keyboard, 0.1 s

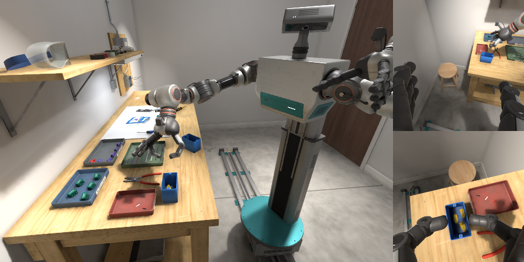R -121 375 552, -6 81 -58, -100 -1 9, 30, tips 0 -25 129, 23 102 129, 0 23 130, -23 102 129. L 378 128 478, -82 50 -29, -28 9 96, 126, tips 0 76 145, 23 -74 147, 0 -74 147, -23 -74 147. Base. Camera 543, -1 44 90, 100 2 0

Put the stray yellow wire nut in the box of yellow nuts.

R> d2 r15 w5 e4
